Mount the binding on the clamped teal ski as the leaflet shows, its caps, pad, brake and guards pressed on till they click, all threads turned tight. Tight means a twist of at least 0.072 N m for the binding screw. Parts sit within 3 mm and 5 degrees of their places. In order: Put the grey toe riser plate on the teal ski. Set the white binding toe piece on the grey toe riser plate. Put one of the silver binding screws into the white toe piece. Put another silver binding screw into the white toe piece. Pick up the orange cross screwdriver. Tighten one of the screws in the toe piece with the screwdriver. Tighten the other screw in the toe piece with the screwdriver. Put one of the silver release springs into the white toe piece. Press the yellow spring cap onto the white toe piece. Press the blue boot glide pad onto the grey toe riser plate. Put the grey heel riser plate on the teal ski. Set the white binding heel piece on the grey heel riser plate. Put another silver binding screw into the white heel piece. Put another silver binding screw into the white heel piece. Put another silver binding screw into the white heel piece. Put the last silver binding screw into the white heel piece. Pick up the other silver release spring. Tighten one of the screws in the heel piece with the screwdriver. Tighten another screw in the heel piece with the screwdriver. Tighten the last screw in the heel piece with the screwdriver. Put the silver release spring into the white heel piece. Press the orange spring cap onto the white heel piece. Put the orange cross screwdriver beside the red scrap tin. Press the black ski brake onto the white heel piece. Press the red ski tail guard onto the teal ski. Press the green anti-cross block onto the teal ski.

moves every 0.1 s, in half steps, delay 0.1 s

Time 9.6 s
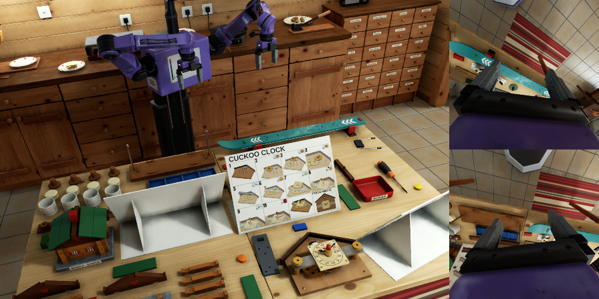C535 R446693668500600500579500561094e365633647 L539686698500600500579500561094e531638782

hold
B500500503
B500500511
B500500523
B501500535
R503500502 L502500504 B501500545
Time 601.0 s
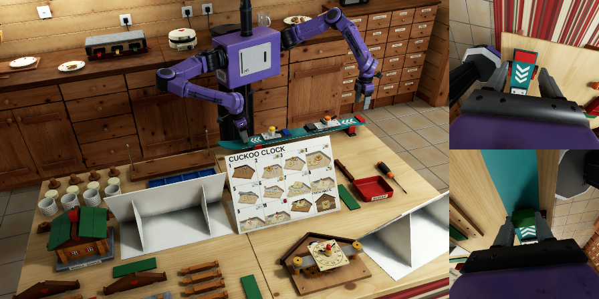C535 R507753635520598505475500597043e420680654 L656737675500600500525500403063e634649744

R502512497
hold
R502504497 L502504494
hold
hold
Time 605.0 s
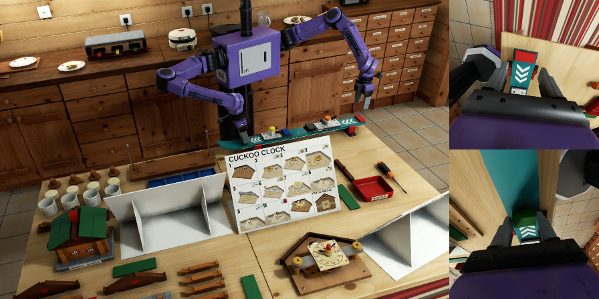C535 R507753635520598505475500597050e420680654 L656737675500600501525500403063e634648744

R497404498497500520500 L476450509
R493392500495500526500 L476452509
R493398500494500528500 L484468505
R494414498493500525500
R497446498497500518500
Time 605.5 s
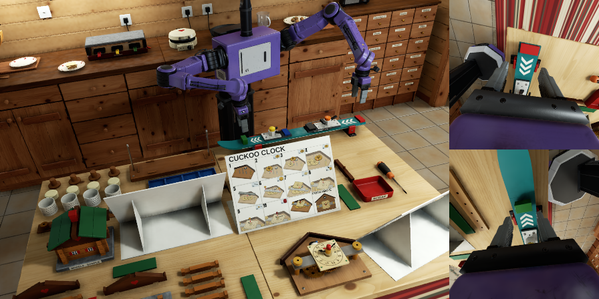C535 R506733635506600502475500597050e424673652 L652728677501600500525500403063e632643748

R500472497 L502502497
hold
hold
hold
hold
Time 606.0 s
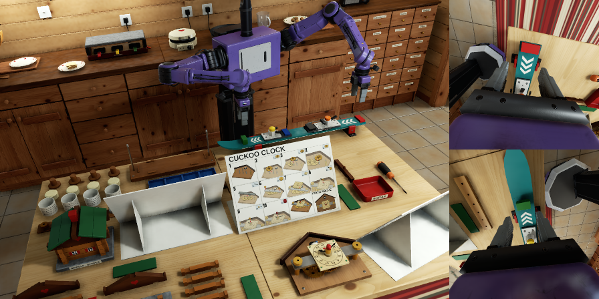C535 R506728635500600500475500597050e426671651 L651728677500600500525500403063e632643748

hold
hold
R501504498
hold
hold
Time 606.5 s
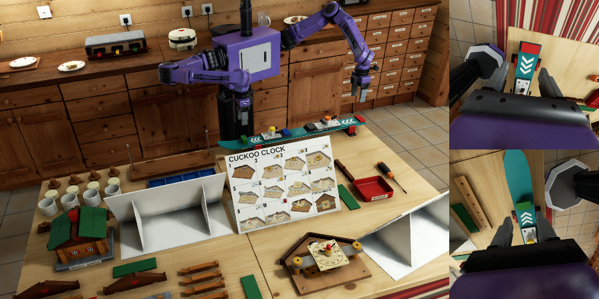C535 R506728635500600500475500597050e426671651 L651728677500600500525500403063e632643748

hold
hold
hold
hold
hold
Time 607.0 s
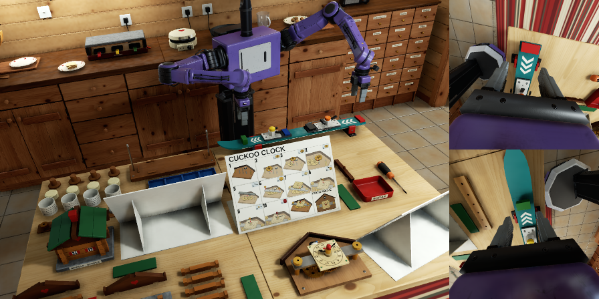C535 R506728635500600500475500597050e426671651 L651728677500600500525500403063e632643748

done
